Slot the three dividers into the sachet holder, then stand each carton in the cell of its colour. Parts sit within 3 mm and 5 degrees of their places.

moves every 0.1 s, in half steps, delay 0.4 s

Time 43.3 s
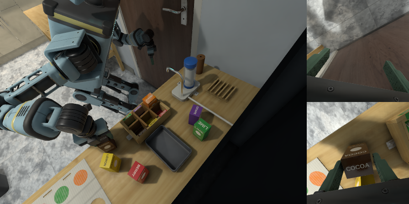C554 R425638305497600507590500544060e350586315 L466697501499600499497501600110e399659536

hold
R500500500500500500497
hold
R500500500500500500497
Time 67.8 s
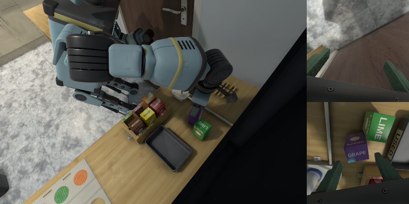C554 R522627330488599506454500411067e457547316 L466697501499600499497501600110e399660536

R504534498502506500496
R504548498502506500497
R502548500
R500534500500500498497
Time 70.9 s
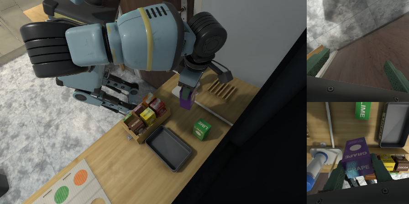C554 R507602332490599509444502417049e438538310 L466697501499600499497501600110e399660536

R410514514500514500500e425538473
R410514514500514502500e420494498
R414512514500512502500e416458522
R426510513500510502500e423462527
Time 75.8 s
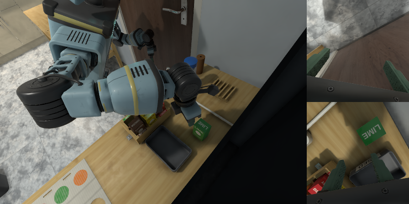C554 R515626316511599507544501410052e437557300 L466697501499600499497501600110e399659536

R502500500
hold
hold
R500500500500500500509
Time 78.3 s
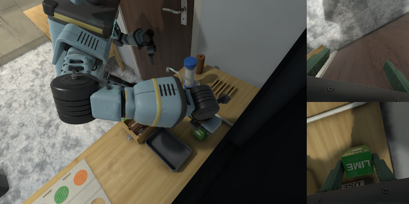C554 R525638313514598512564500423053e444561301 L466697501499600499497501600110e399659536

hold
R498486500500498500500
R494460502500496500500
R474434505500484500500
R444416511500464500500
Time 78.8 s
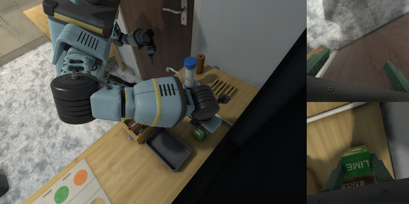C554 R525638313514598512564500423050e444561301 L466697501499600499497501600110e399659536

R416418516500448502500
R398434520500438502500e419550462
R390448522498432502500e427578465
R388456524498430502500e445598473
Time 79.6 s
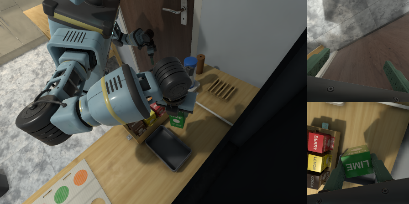C554 R496612319505598517597499477050e421575291 L465697501499600499497501600110e399660536

R460490509500476502500
R460490507500476502500e490518500
R464492507500478502500e482498498
R470496507500480502500e476490496
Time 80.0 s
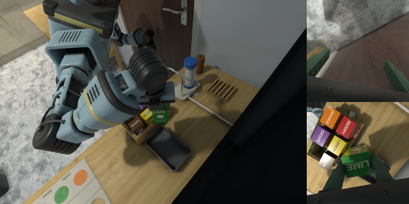C554 R484609322500598518600500504050e418588291 L466697501499600499497501600110e399660536

R474496507500480500500e482490498
R474496507500482500500e480492498
R472496507500482500500e480492498
R472496507500482500500e480490498
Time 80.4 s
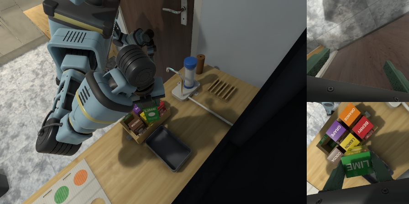C554 R477607323497598517598500518050e416590290 L466697501499600499497501600110e399660536

R472496505500482502500e478490500 Le500502500
R472496505500482502500e478490500 Le500504500
R458496509502474500500e466490501 Le500504500
R442496511502464500500e452488503 Le498502500
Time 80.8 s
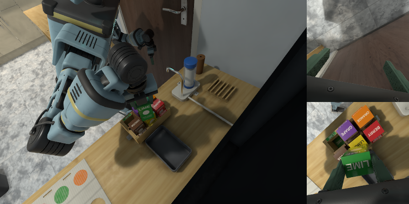C554 R470606324494599516594500534050e410588290 L466697501499600499497501600110e399659536

R434498511500460500500e446486505 Le500500500
R442504511500464500500e452496505
R454512509500470500500e460504505
R472512505500482500500e476502506
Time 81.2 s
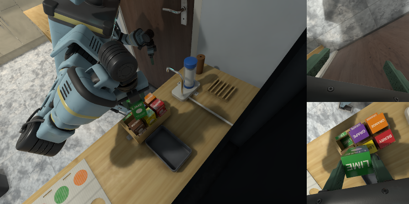C554 R462606326492598515588500548050e406586290 L466697501499600499497501600110e399660536

hold
R500500500
hold
hold
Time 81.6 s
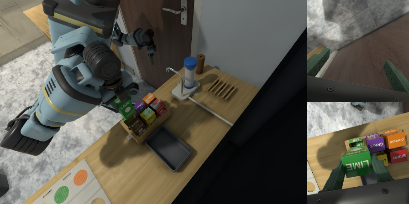C554 R450607328489599512572500569050e394585291 L466697501499600499497501600110e399660536

R498510500
R496522498
R494534498502502500500
R492544496
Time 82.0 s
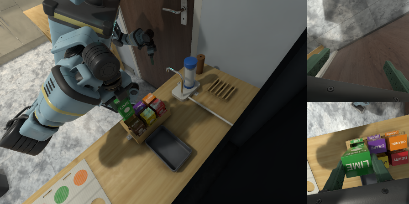C554 R450607328488599512572500569050e394585291 L466697501499600499497501600110e399660536

R494544498500502500500
R498540500
R504530500
R506522500
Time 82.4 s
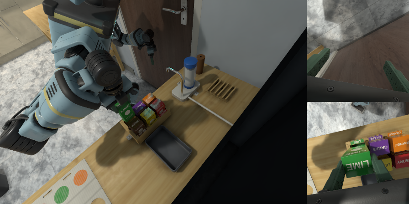C554 R449613328488598513573499569050e391586292 L466697501499600499497501600110e399660536

R504528500
R498540500
R496548498
R498548498
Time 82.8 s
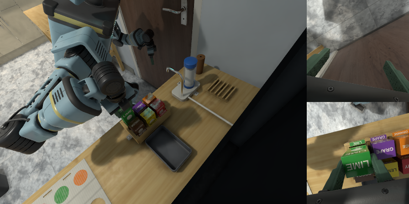C554 R450622328488598513573500568050e387587293 L466697501499600499497501600110e399660536

R500538500e496510502
R500526500
R500512500
hold
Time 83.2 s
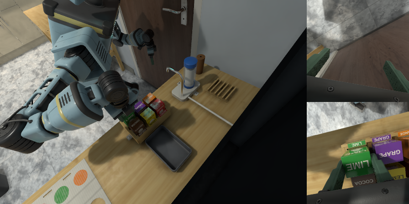C554 R449632327488598513573500568050e385588294 L466697501499600499497501600110e399660536

hold
R500500500500500500503
hold
R500490500
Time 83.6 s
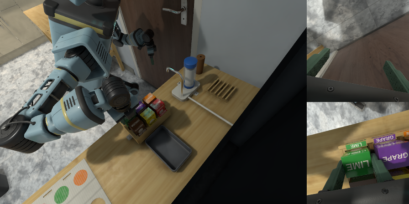C554 R449635327488598513573500568050e384589294 L466697501499600499497501600110e399660536

R500462500
R494430494
R480406484
R466404475e490500502
R459426469e472486509 Le500496500
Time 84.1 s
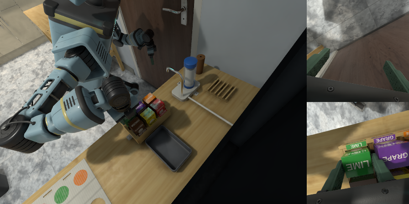C554 R449633327488598513573500568053e385589294 L466697501499600499497501600110e399660536

R465456471e462472513
R480480484
hold
R500500500
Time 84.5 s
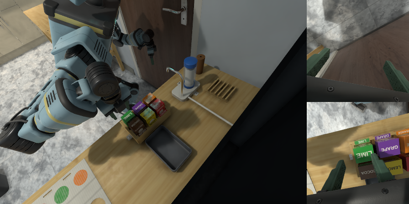C554 R444614324489599513573499568053e382589295 L466697501499600499497501600110e399660536

hold
hold
hold
hold
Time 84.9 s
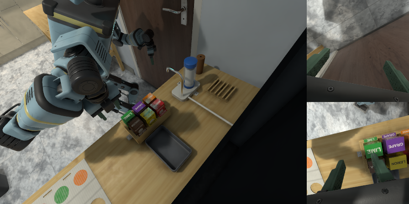C554 R440610321489598513573499568053e379586296 L466697501499600499497501600110e399659536

hold
hold
hold
hold
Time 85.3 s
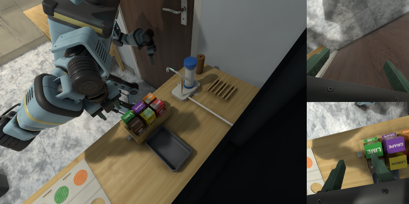C554 R440610321488598513573500568053e379586296 L466697501499600499497501600110e399659536

hold
hold
hold
hold
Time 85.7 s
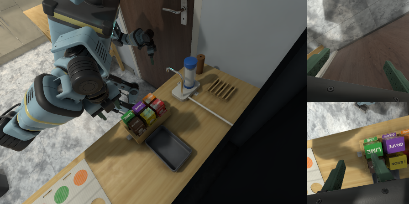C554 R440610321488598513573500568053e379586296 L466697501499600499497501600110e399659536

done
